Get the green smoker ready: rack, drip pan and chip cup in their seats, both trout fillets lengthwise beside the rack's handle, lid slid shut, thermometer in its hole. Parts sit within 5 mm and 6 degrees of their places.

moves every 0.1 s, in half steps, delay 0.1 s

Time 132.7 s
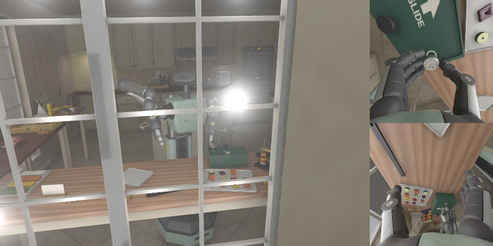C516 R456633617523597506476500597126t500425645i523574647m500574647r477574647e392551677 L542661663501600502458502409032t500525645i523478646m500475647r477478646e597563706

L502532503
L499526503
L499522503
hold
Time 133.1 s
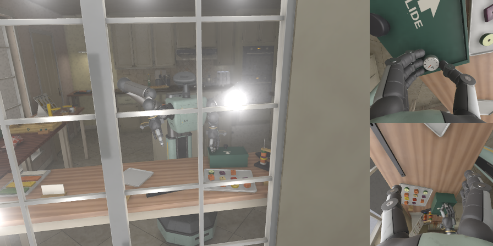C516 R456633617523597506476500597126t500425645i523574647m500574647r477574647e392551677 L542668663501600502458502409032t500525645i523478646m500475647r477478646e598567703

L500502504
hold
hold
hold
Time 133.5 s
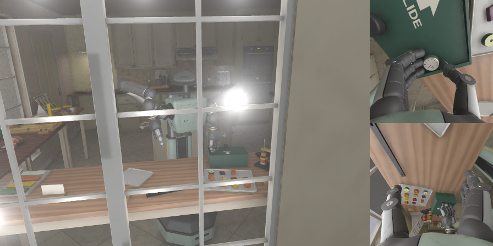C516 R456633617523597506476500597126t500425645i523574647m500574647r477574647e392551677 L542669663501600501458502409032t500525645i523478646m500475647r477478646e598568703

Lt500499500m500501500
Lt500501500m500499500
Li500499500r500499500
Lt500502500i500498500m500499500r500498500
Lt500502500m500498500
Lt500504500i500496500m500496500r500496500
Lt500506500i500493500m500495500r500494500
Lm500497500
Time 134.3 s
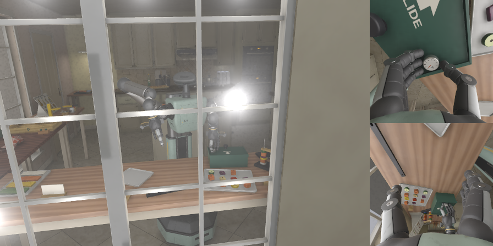C516 R456633617523597506476500597126t500425645i523574647m500574647r477574647e392551677 L542669663501600502458502409038t500527645i523475647m500472647r477475646e598568703

Lr500496500
hold
hold
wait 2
L501484502t500504500i500497500m500497499r500496500
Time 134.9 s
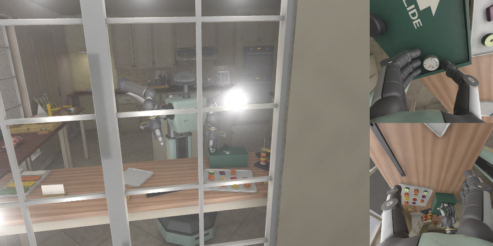C516 R456633617523597506476500597126t500425645i523574647m500574647r477574647e392551677 L542669663501600502458502409044t500532645i523470647m500470647r477470646e598568703

L501464502t500507500i500493500m500493499r500493500
L502442503t500510500i500490500m500490500r500490500e493464523
L505426508t500512500i500488500m500488500r500489500
L514416522t500513500i500488500m500488500r500488500
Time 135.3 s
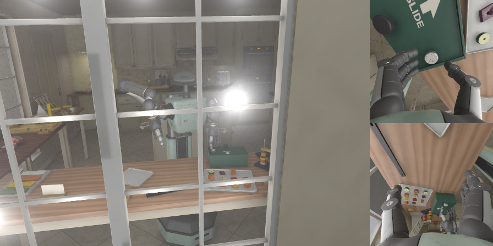C516 R456633617523597506476500597126t500425645i523574647m500574647r477574647e392551677 L543660663501600501458502409058t500538645i523463647m500463647r477463646e597563706

L527414535m500491500r500491500
L535422544498500501500e527462570
L538438549e521456579
L531454542498500501500e514464567
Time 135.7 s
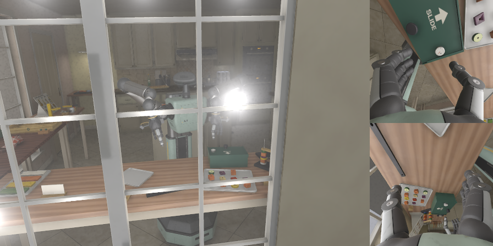C516 R456633617523597506476500597126t500425645i523574647m500574647r477574647e392551677 L549643670501600500458500409078t500549645i523453647m500453647r477453646e602554719

L521466529
L511484514
hold
L501498502
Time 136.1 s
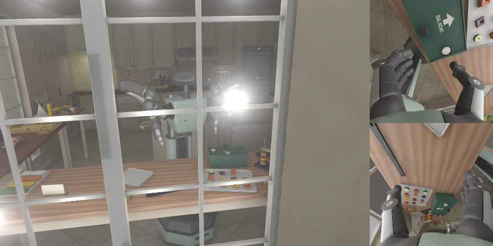C516 R456633618523597506476500597126t500425645i523574647m500574647r477574647e392551676 L553637675500600500458500409079t500549645i523453647m500452647r477453646e605549730

hold
hold
hold
L502500503
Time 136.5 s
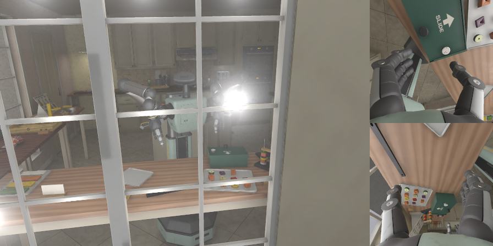C516 R456633617523597506476500597126t500425645i523574647m500574647r477574647e392551677 L553637675500600500458500409079t500549645i523453647m500452647r477453646e604549730

hold
hold
hold
hold
hold
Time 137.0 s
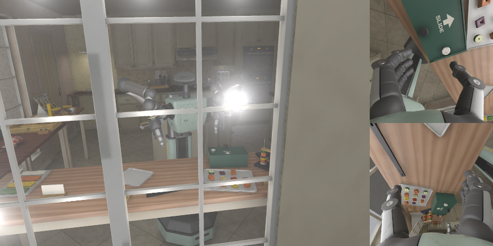C516 R456633617523597506476500597126t500425645i523574647m500574647r477574647e392551677 L553637675500600500458500409079t500549645i523453647m500452647r477453646e605549730

hold
hold
hold
hold
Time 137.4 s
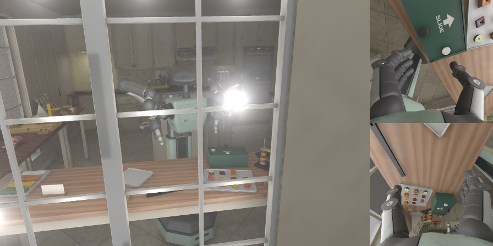C516 R456633617523597506476500597126t500425645i523574647m500574647r477574647e392551677 L553637675500600500458500409079t500549645i523453647m500452647r477453646e605549730

done
